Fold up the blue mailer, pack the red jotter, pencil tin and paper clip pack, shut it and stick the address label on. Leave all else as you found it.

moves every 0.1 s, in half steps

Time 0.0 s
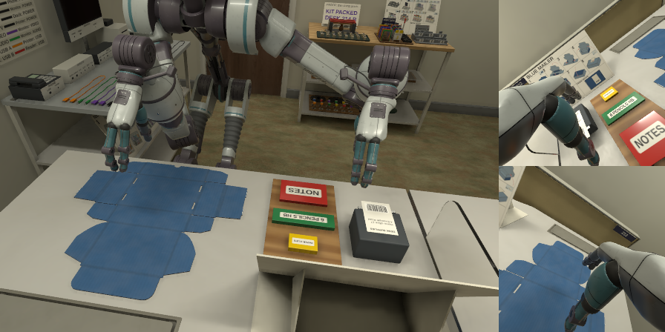C538 R430623424500600499476499403119t521486652i530630654m506630655e443662511 L577620414501600500524500597119t521514652i530370654m506370654e614624531

hold
R500494500 L500494500
R500478500e500482500 L500478500e503480500
R501460498497500500500e500462500 L500460500e503462500
R500446500e500452497 L500446500e503452500
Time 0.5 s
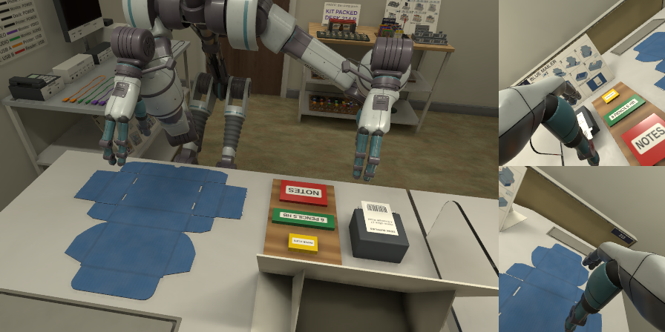C538 R430616424500600498476498403119t521486652i530630654m506630655e443658510 L577614414501600500524500597119t521514652i530370654m506370654e614620530

R499446502e501450493 L499448502500500500500e504452498
R500452500e501452496 L500454500e502456501
R501460498e500456503 L500460500e500460503
R500468500e500460510 L500466500e499460504
R499482502503500500500e500468516 L500480500e499468507
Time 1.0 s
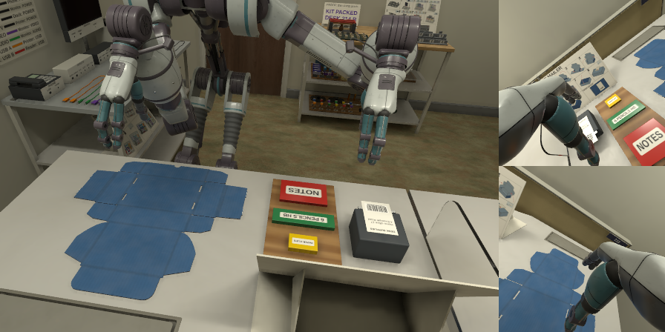C538 R430605424500600498476498403119t521486652i530630654m506630655e443646510 L577602414501600500524500597119t521514652i530370654m506370654e615608530

R499498502 L500498500
hold
hold
hold
hold
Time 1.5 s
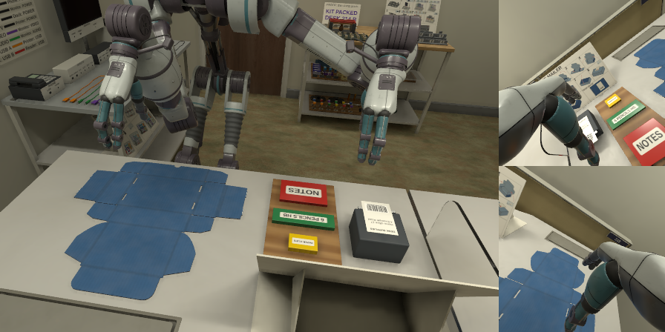C538 R430605424500600499476499403119t521486652i530630654m506630655e443644512 L577603414501600500524500597119t521514652i530370654m506370654e614606531

B497500502
B486500511
B472500523
B463500530
B465500527
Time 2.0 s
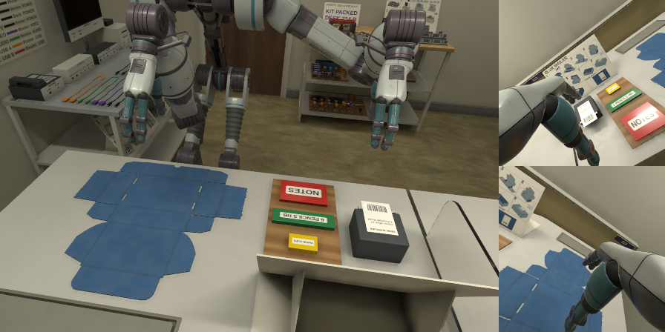C538 R444605434500600500483499401119t521486652i530630654m506630655e449644520 L591603434501600500517500599119t521514652i530370654m506370654e620606549

B478500516
hold
hold
hold
hold
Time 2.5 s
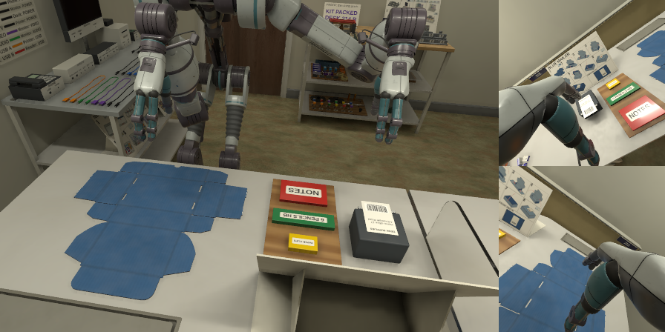C538 R446606435500600500484500401119t521486652i530630654m506630655e452644525 L593603437501600501516499599119t521514652i530370654m506370654e621606559

hold
hold
hold
hold
hold
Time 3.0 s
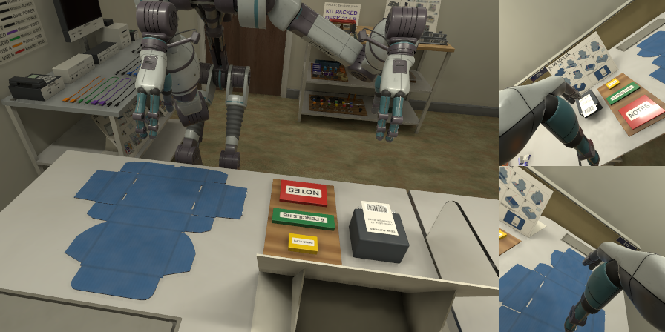C538 R447605436500600499484499401119t521486652i530630654m506630655e452644525 L593603439501600500516500599119t521514652i530370654m506370654e622606559

hold
Li499500500m500502500
Li497500500m500524498
Li494500500m500554482
Li493500499m502567454
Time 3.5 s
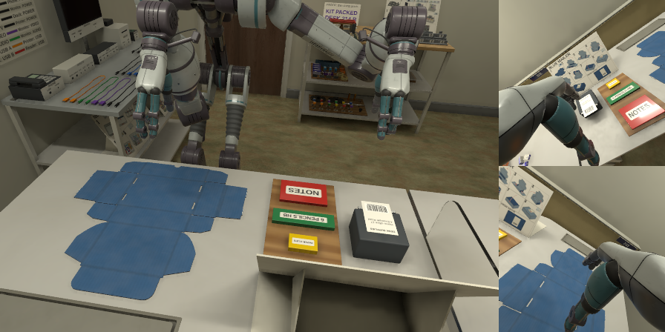C538 R447605437500600499484499401119t521486652i530630654m506630655e452644525 L594603439501600500515500599103t521514652i525371653m505410645e622606559

Lm503549448
Lm502522462
hold
Lm500502492
Lm500500494
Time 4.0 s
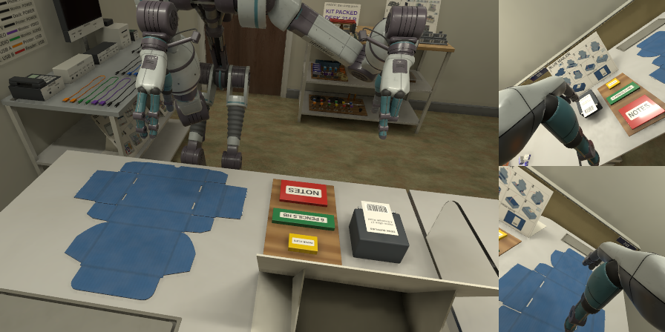C538 R447605437500600499484499401119t521486652i530630654m506630655e452644525 L594603439501600500515500599083t521514652i522374654m508446596e622606559

Ri499500500m500498500
Ri497500500m500476498
Ri494500500m500446482
Ri493500499m502433454
Rm503451448
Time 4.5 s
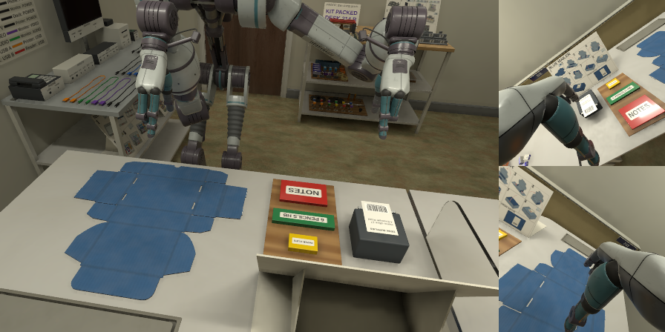C538 R447605437500600499484499401090t521486652i523627654m507566624e452644525 L594603439501600500515500599083t521514652i522374654m508445593e622606559

Rm502478462
hold
Rm500498492
Ri499499500m500500494 Li499501500
R496506499500492500500t500503501i499496500e480508499 L473506504t500497501i499504501
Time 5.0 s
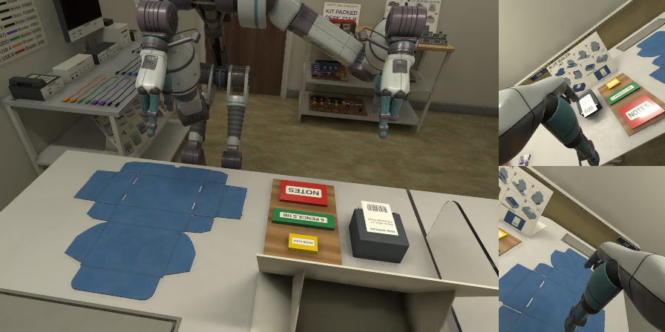C538 R447605437500600499485499401082t521486652i522623655m508554594e452644525 L593603439501600500515500599082t521514652i522377655m508445593e622606559

R487516497500482500500t500507501i500493500e454516496 L434514511t500493501i500507500
R478524495500472500500t500510501i500493499e433522497 L404520517497500500500t500490501i500507499
R475526495501466498500t500511501i500493499e423522496 L389522518t500489501i500508499
R475528495500464497500t500510500i500493499e412522497 L388524519t500490500i500508499
R477530494500462497500t500510500e399522497 L388526519499500502500t500489500i500509500
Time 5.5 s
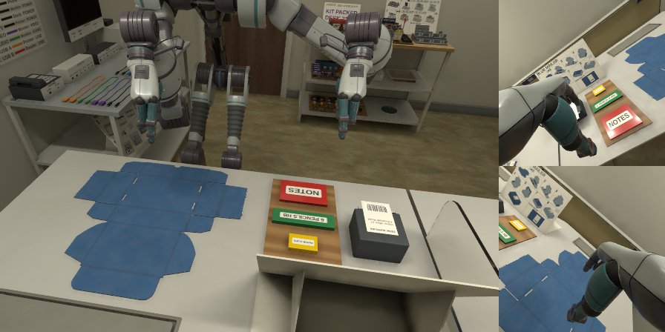C538 R442612436499600499513499401061t522501653i522611655m508555593e434649524 L567609444501600498515501599061t522499653i521390654m508445593e620609558

R474532494500462497500t500510500i500495500e388518498 L387526518t500489500i500510496
R474530494500462497500t500504500i500494500e385512501 L385526520497500500500t500491499i501511490
R474530494500462497500t500515500i501482500m501500497e384506503 L385524517t500490493i502510485
R474530494501462498500t500501500i500499500m501500500e382498504 L385526511t502489486i503509485
R474530494501464496500t499500500i500504500m500500501e384492506 L388526498497502503500t502490483i501503492e472520430
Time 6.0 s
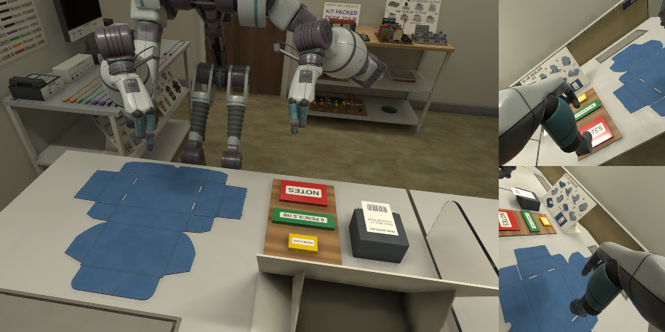C538 R435619434498600499546500411044t522513654i522600655m509555592e404652524 L536616448501600497515503599034t523481644i524407637m508445593e619608548

R475530492501464496500e387488508 L389526487t501495490i501504496e454542421
R474530494501462496500t500498500e387482508 L389526481t500495492e436556414
R474528494500462497500e396476507 L386524484497500500500t500498499i500502499
R474530494500464497500e428482508 L383524492t501490496i501508497m500500497
R475532495501462496500 L382524502t500500499i500500499m501500500
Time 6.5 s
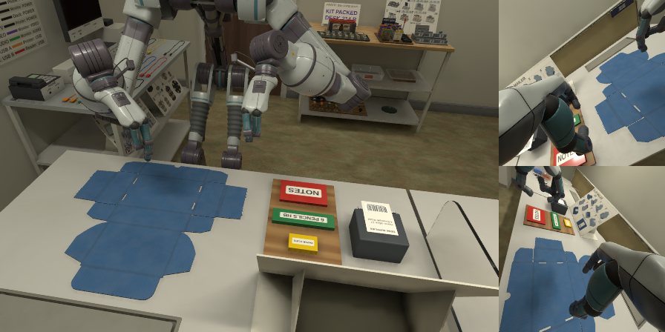C538 R429628433499600499574501432050t521510654i522606655m508555593e377647526 L506623445500600495515505599022t524472634i525413634m508445591e601623526

R478532495501462496500 L384522508496502502500t500499500i500502500
R477534494500462497500 L386522515t500503500i499496502m500500502
R478536492501462498500 L387522524
R478544492501464498500 L387522531i500498500
R485554493500466500500 L389524538497500500500
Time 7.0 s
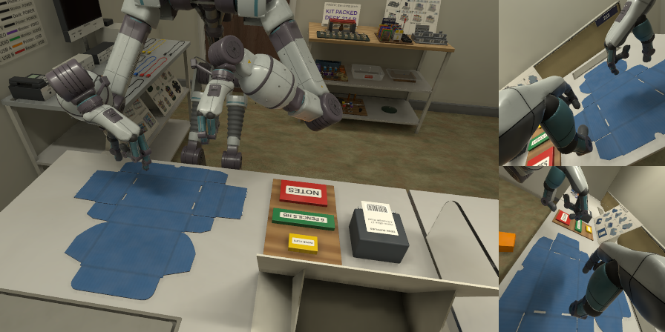C538 R423638431500600500592500462050t521510654i522606655m508555593e370644526 L476629450499600493515507599026t524474634i525410635m508445593e574637512

R492564491500468500500 L395524546e410540478
R500566490500474500500 L397524553497500500500e412536484
R505562491500482500500 L400524555e411534489
R506554492500488500500 L400532552e412532497
R507544495500492500500 L399540541497500500500e415530503
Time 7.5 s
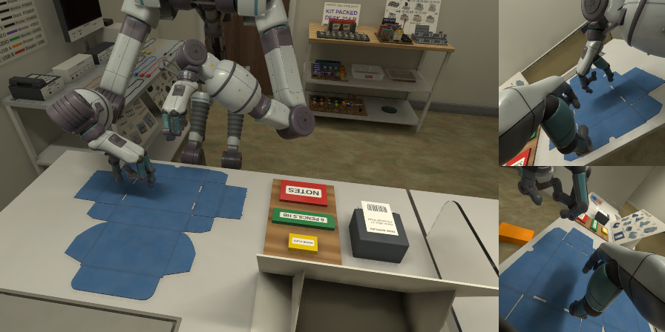C538 R424654428500600501598500481050t521510654i522606655m508555593e370645527 L448637464499600491514509599026t524474634i525410635m508445593e550647509

R504530495498496499500 L416558527e443528515
L448586516e488526534
R502504501 L476596507e518520544
L496584502e529514540
L503558500
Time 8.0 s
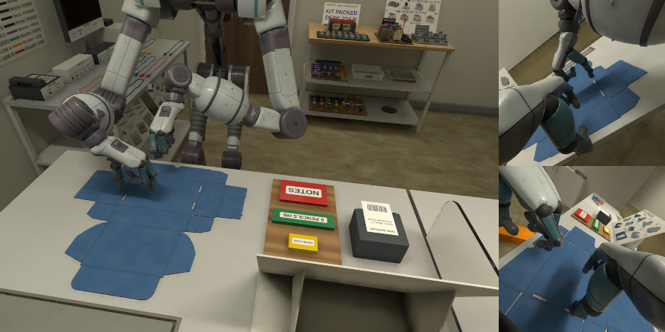C538 R424657428500600500598500482050t521510654i522606655m508555593e370645528 L438657467499599490514510598026t524474634i525410635m508445593e545653516

L504530498
R498500499
L500502500
hold
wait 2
R503528500500498500500 L507528498
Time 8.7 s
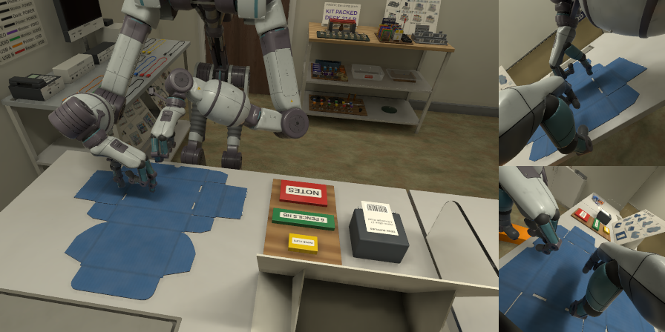C538 R424657428500600500598500482050t521510654i522606655m508555593e370645528 L438659467499599490514510598026t524474634i525410635m508445593e547654518

R505554497 L513554497
R504560498 L511560499e528502523
R501546498 L505546497
R497538500500500500500 L499526489
R497540500i499501500 L495512481
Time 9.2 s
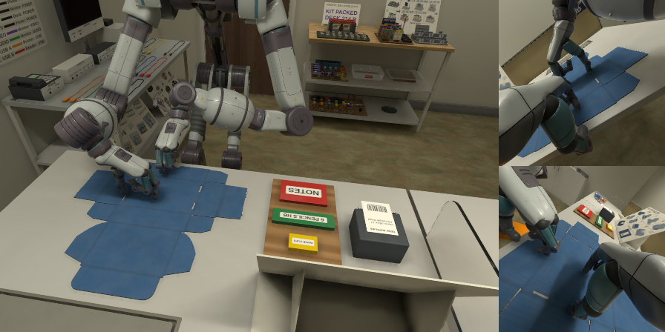C538 R425665428500600499598500482051t521509653i521606654m508555593e371647529 L440670466499599489514511598026t524474633i525410635m508445593e551654522

Ri500501500 L496508473
L499506473
Ri500502501 L500502482494500501500
L499498486486500501500
Rt501501500i501502501 L499494489475500502500
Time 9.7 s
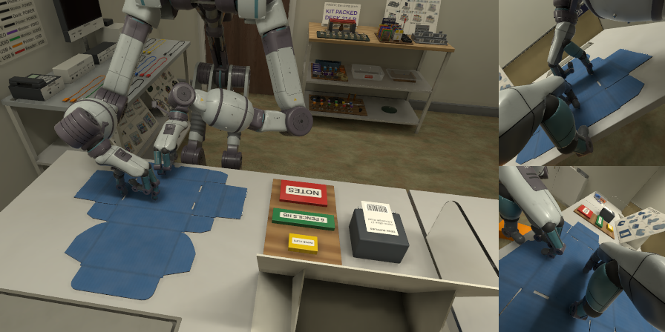C538 R425665428500600499598500483051t521509653i521606655m508555593e371647529 L439670463498599486514514598028t524476634i525410635m508445593e551654522

L500490490465500505500t500497499e526498516
Rt501501500 L500486490461500507500e530498517
L499480489458500507500t500495498e524498518
L499472486462500505500t500494497e518498512
L497468482468500505500t500493496e512496505
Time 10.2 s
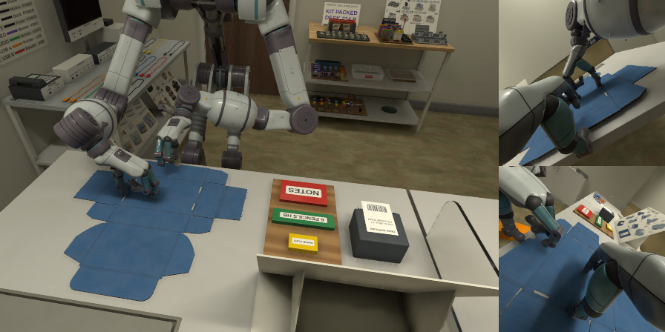C538 R425665428500600499598500482051t521509653i520606655m508555593e371647529 L440664463494589455513546588030t524478635i525410635m508445593e558654527

Ri502503500 L496466471476500504500t500493496e504494495
Rt502501501 L495466462482500503500t501492497e499494486
Ri503503500 L494474454e493492476
L495482459e491494477
Rt503501501i504502501 L499488492503498500500t502497500e494498492
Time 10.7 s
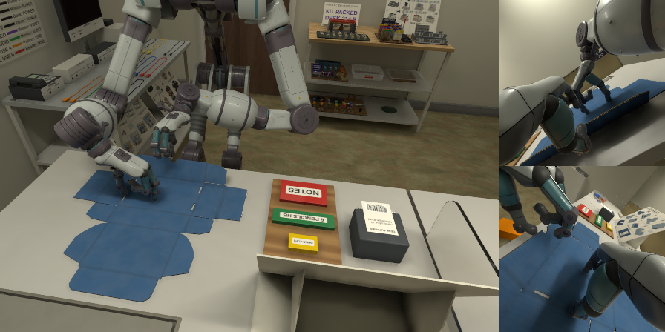C538 R425665427500600499598500482051t521509653i520607654m508555593e371647529 L439654457492582444512557581023t523471630i525410635m508445593e557652523

L507496529510498498500t502498501e500504510
Ri503502501 L518516541518500497500t501501502e512504520
L533538532525500498500t500504503e526500522
L554542510524500496500e549486517
L569536495520500498500e568474512
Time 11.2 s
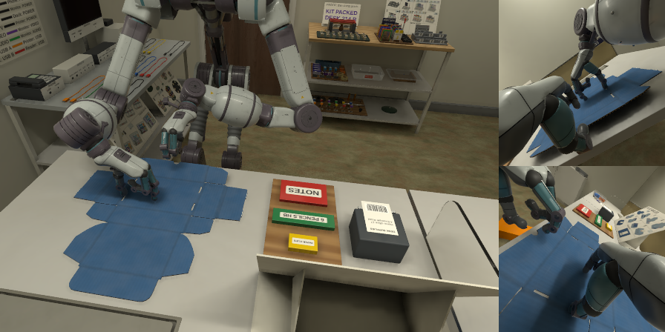C538 R425665427500600499598500482050t522510653i521607655m508555593e371647529 L446660465494591458513543590024t525472633i525410635m508445593e563652528

L575532484517500498500e575464510
L570530478513500497500e569462507
L543512457497500500500e544472500
L513490441482500503500e518486491
L495466437475500502500e500494484
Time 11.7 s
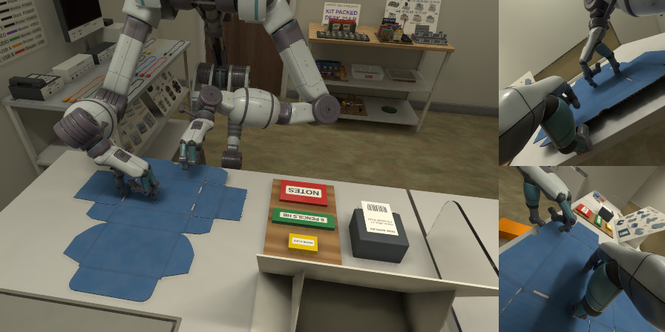C538 R425665427500600499598500482051t522509654i521606655m508555593e371647529 L460664457494591459513541590026t525474634i525410635m508445593e578644528

Rt501500500 L491452438475500502500e494494479
L490460430487500503500e486490463
L491478420504498501500t499500499e478488448
L489498421520500498500e472486443
L491510436524500496500e474486450
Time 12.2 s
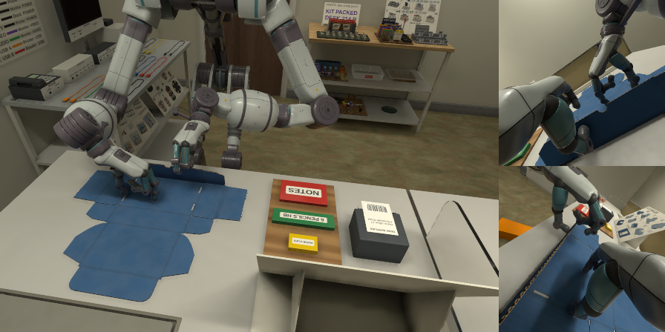C538 R425665427500600499598500482051t521509653i521607655m508555593e371647529 L457656440494589455513545588027t524475634i525410635m508445593e573642518

L495512459518500497500t499498499
Rt501500500 L498508480508500499500
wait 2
Lt500499499
Ri502502500
hold
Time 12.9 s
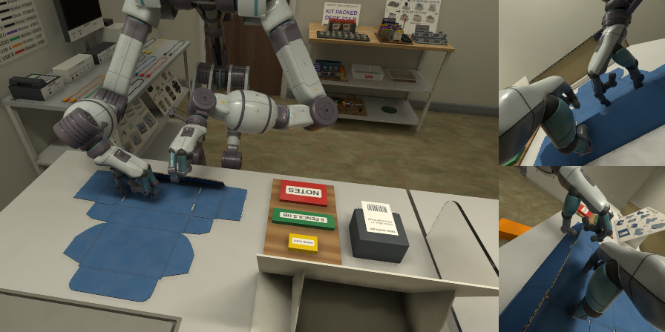C538 R425665427500600499598500482051t521509653i521607655m508555593e371647529 L457657435495592462513538592026t524474632i525410635m508445593e571640514

Lt500499500
L498506493503500500500
L497510482506502499500
L496516471510502498500
Rt501500501 L495522468515502497500t500499500
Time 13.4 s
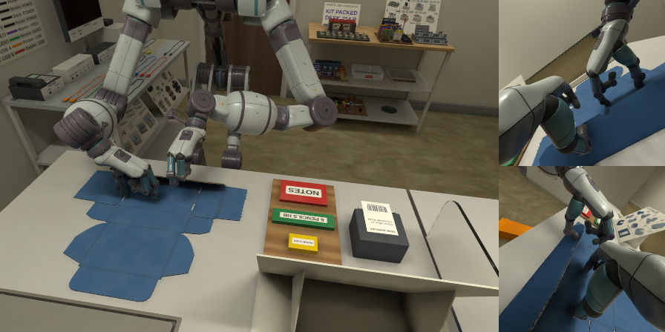C538 R425665427500600499598500482051t521509653i521607654m508555593e371647529 L456659433495594467514533593026t524474633i525410635m508445593e570640512

L496526471517500498500
L496530471517500498500t500499501
L497536472515500497500
L496532476510500498500
Rt503501501i503500501 L498526483506500499500t502501503
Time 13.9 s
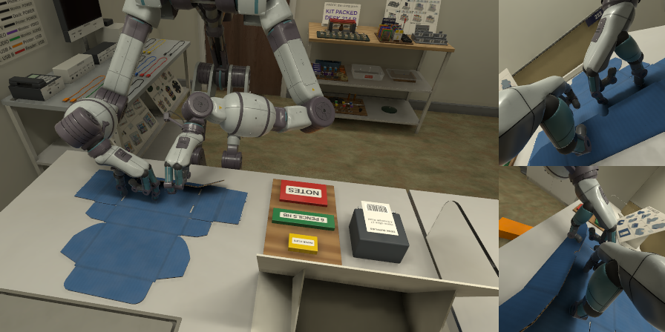C538 R425665427499600499598500482052t520509653i521608654m508555593e371647529 L456661430497598479515521597025t522473631i525410635m508445593e566639508

hold
Lt504501504
Rt503500500i502498501 L499526486
Rt502507500i501491501m500500498 Lt504501504
Rt502515500i502483500m500499496 Lt504501505
Rt503521499i503478499
Rt503520499m500500496
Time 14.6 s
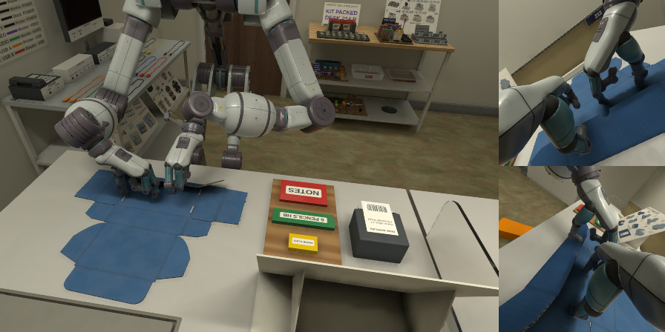C538 R425665428500600499598500482050t519509653i520606655m508554590e371647529 L456661430497598480515521597026t523474632i525410635m508445593e566638507

Ri503481499m500500496 L497532487t505501505
Rt503515500i502489500m500500496 L497536485e502502504
Rt503510500i501495500m500500496 L497538485
Rt503507500i501498500m501500496 L497540485t506501506
Rt503505500i501500500m501500496 L497542485
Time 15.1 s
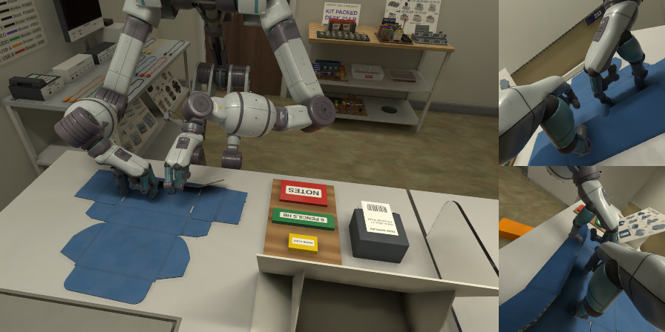C538 R425665428500600499598500482047t518510653i521601654m508554584e371647529 L456661430497598480516520597026t523474632i525410635m508445593e566638506

Rt503504500i501501500m500501497
Rt503503500i501502500m500501500 Lt507501506
Rt503502501i501503501m500500503
Rm500500505 Lt508501506
Rt503501501i501504501m500499505
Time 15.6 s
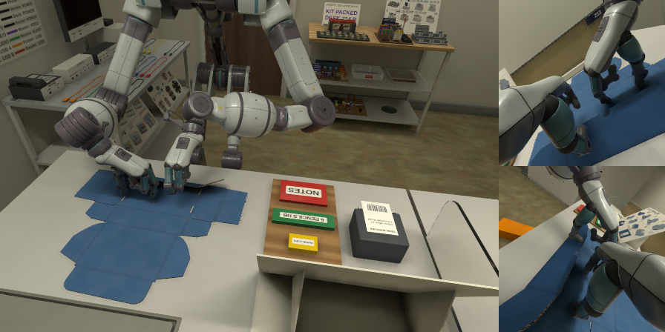C538 R425665428500600499598500482047t518510653i521601654m509555585e371647529 L456661429497598480516520597026t523474632i525410635m508445593e566638506

Rt503501500m500500504
Rm500500503 Lt508501506
Rm500500503
Ri501505500
hold
Rm500500501 Lt509500505
hold
Rt503500501
